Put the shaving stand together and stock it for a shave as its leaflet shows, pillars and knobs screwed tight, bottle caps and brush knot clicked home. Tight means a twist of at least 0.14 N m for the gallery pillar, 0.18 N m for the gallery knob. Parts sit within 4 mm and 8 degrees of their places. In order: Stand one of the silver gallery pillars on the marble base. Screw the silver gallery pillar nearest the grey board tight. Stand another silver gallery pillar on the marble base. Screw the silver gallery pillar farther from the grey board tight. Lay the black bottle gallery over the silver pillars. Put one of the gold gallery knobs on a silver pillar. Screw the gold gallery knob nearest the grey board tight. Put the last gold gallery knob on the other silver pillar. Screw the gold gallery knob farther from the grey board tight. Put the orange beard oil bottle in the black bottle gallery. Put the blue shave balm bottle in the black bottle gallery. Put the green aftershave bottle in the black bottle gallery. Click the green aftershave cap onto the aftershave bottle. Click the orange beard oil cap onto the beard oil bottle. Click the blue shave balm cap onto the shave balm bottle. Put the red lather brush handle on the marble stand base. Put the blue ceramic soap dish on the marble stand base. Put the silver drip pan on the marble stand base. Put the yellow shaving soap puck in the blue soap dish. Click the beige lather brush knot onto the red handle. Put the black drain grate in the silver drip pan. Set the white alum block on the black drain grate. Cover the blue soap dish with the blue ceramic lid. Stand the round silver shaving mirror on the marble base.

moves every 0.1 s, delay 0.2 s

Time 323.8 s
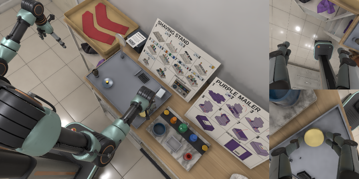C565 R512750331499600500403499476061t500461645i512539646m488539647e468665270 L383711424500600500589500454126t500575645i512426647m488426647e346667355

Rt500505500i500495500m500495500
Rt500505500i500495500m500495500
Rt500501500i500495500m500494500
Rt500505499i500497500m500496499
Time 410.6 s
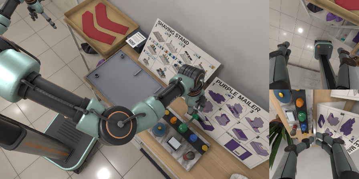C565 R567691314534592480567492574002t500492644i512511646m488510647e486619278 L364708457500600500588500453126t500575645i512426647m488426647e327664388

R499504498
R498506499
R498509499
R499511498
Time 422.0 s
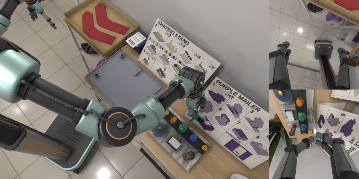C565 R568693314535592481564491576002t500492644i512511646m488510647e486619278 L364708457500600500588500453126t500575645i512426647m488426647e327664388

R498499499
hold
hold
R498500499
R498502499
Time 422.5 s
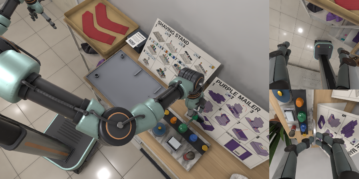C565 R568695314535592481564491576002t500492644i512511646m488510647e485620278 L364708457500600500588500453126t500575645i512426647m488426647e327664388

R498505499
R498506500
R498506500
R498506499
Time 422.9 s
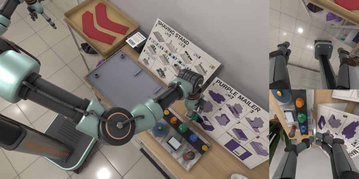C565 R568697314534592481564491576002t500492644i512511646m488510647e485622279 L364708457500600500588500453126t500575645i512426647m488426647e327664388

R498505499
R498503499
R498503499
hold
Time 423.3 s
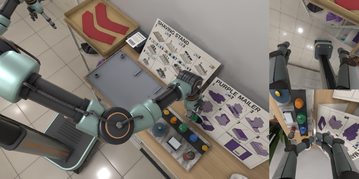C565 R568699314535592481564491576002t500492644i512511646m488510647e484625281 L364708457500600500588500453126t500575645i512426647m488426647e327664388

hold
hold
R498495498
R498488498
R499481499t500523486i500482492
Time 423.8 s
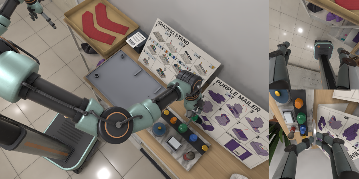C565 R568699314535592481564491576002t500492644i512511646m488510647e484624280 L364708457500600500588500453126t500575645i512426647m488426647e327664388

R498479499
R497478499
R498480500
R504486505
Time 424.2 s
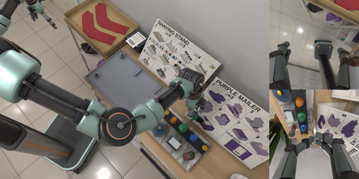C565 R568693314535592481564491576002t500492644i512511646m488510647e486617277 L364708457500600500588500453126t500575645i512426647m488426647e327664388

R510494509
R512499513
R511499513
R506498508
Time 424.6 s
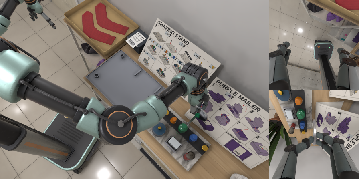C565 R571689316534592481564491576002t500492644i512511646m488510647e487621283 L364708457500600500588500453126t500575645i512426647m488426647e327664388

hold
hold
hold
hold
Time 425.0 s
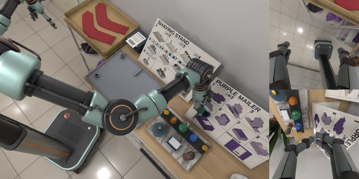C565 R573689319534592481564492576002t500492644i512511646m488510647e487624287 L364708457500600500588500453126t500575645i512426647m488426647e327664388

R493498495501499499500
R487498490502498498500
R483499486
R483500487
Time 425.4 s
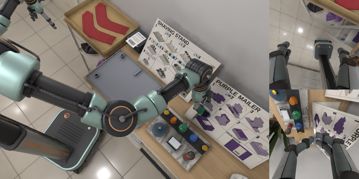C565 R572689318535592482564490577002t500492644i512511646m488510647e487620281 L364708457500600500588500453126t500575645i512426647m488426647e327664388

R488501493
R494501498
R498501500500500501500
hold
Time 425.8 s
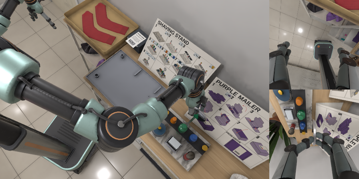C565 R567690314537592483563489577002t500492644i512511646m488510647e487612275 L364708457500600500588500453126t500575645i512426647m488426647e327664388

hold
hold
hold
R498497499
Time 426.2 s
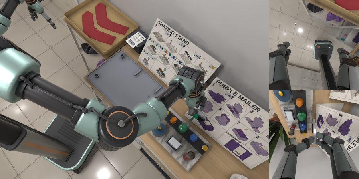C565 R567690314536592483563490577002t500492644i512511646m488510647e487613275 L364708457500600500588500453126t500575645i512426647m488426647e327664388

hold
R499498500500501500500
R498500499
R498502499
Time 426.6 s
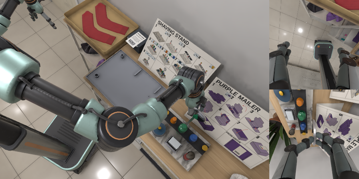C565 R567690314536592483563490577002t500492644i512511646m488510647e487613276 L364708457500600500588500453126t500575645i512426647m488426647e327664388

R497504499
R497505499
R498503499
hold
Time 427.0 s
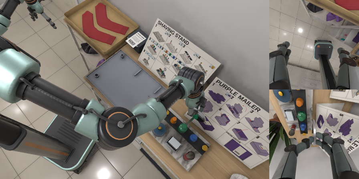C565 R567692314535592483564490577002t500492644i512511646m488510647e486616276 L364708457500600500588500453126t500575645i512426647m488426647e327664388

hold
hold
R498501499
R498504499
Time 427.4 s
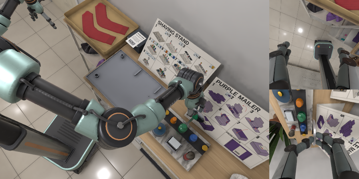C565 R567693314535592483564490577002t500492644i512511646m488510647e486617276 L364708457500600500588500453126t500575645i512426647m488426647e327664388

R498506500
R499505500
R498505500
R498505499
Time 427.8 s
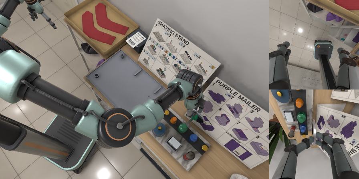C565 R567696314535592483564490577002t500492644i512511646m488510647e485620278 L364708457500600500588500453126t500575645i512426647m488426647e327664388

R498504499
R498503499
hold
hold
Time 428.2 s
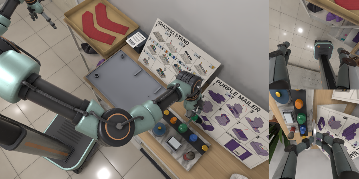C565 R567699314535592483563490577002t500492644i512511646m488510647e484622279 L364708457500600500588500453126t500575645i512426647m488426647e327664388

hold
R498499499
hold
R498499500
Rt500518491i500486494m500484493
Rt500506497i500495498m500494498
Rt500499500i500501500m500501500
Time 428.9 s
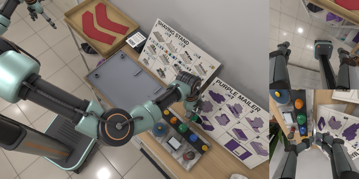C565 R567699314536592483563490577002t500492644i512511646m488510647e484623279 L364708457500600500588500453126t500575645i512426647m488426647e327664388

Rt500498500i500502500m500502500
Rt500497500i500503500m500503500
Rt500496500i500504500m500504500
R499499499t500492501i500506500m500507500
Rt500493501i500504500
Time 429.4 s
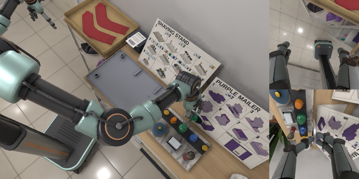C565 R567699314536592483563490577008t500489644i512514646m488513647e484623279 L364708457500600500588500453126t500575645i512426647m488426647e327664388

hold
Rt500497500
R498497499t500498500
R498489499
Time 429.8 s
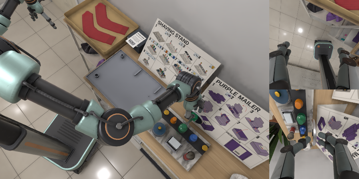C565 R567699314536592483564490577020t500481645i512519647m488519647e484623279 L364708457500600500588500453126t500575645i512426647m488426647e327664388

R498479499
R499469499
R498465499t500496500i500505500m500504499
R498466499t500487500i500513500m500512499
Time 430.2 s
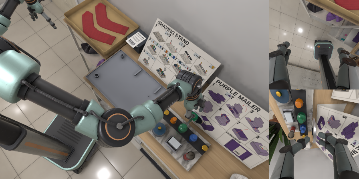C565 R567694314536592483563490577022t500480645i512519647m488519647e486616276 L364708457500600500588500453126t500575645i512426647m488426647e327664388

R498472499i500512500
R498483500
hold
R497498499
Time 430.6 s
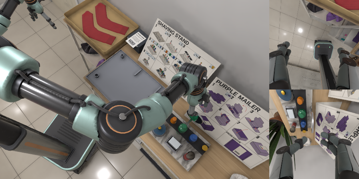C565 R567682314536592483563490577043t500469645i512530647m488529646e490598275 L364708457500600500588500453126t500575645i512426647m488426647e327664388

hold
hold
hold
hold
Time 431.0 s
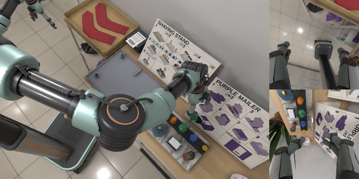C565 R567682314536592483564490577047t500467645i512532647m488531646e491597276 L364708457500600500588500453126t500575645i512426647m488426647e327664388

hold
hold
hold
hold
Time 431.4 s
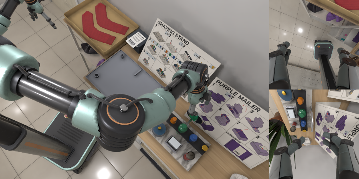C565 R567681314536592483563490577047t500467645i512532647m488531646e491597276 L364708457500600500588500453126t500575645i512426647m488426647e327664388

hold
hold
hold
hold
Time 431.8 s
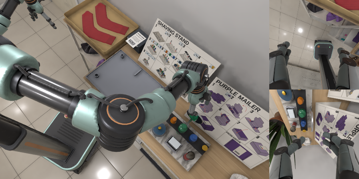C565 R567681314536592483564490577047t500467645i512532647m488531646e491597276 L364708457500600500588500453126t500575645i512426647m488426647e327664388

done
